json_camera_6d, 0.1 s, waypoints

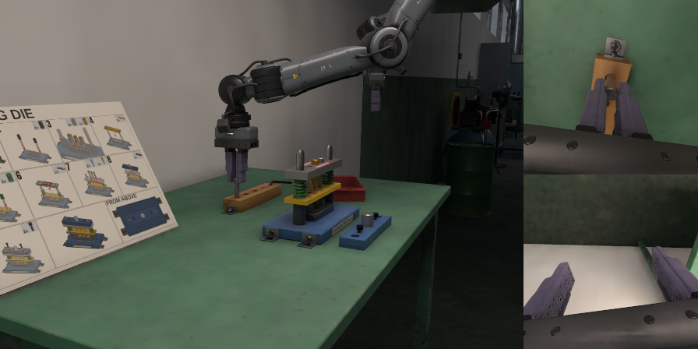R 415 -244 1854, 0 98 18, -27 17 -95, 94. L -61 7 1233, -1 98 18, -89 -9 46, 16. Base. Camera 1160, 0 -98 -18
{"right": {"position": [0.415, -0.244, 1.854], "rotation": [0.963, 0.051, -0.266, -0.271, 0.173, -0.947], "gripper": 0.094}, "left": {"position": [-0.061, 0.007, 1.233], "rotation": [-0.463, 0.153, -0.873, -0.886, -0.086, 0.455], "gripper": 0.016}, "base": [0.000, 0.000, 0.000]}

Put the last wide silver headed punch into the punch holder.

{"right": {"position": [0.415, -0.244, 1.854], "rotation": [0.963, 0.051, -0.266, -0.271, 0.173, -0.947], "gripper": 0.094}, "left": {"position": [-0.059, -0.031, 1.225], "rotation": [-0.464, 0.155, -0.872, -0.886, -0.081, 0.457], "gripper": 0.000}, "base": [0.000, -0.001, -0.001]}
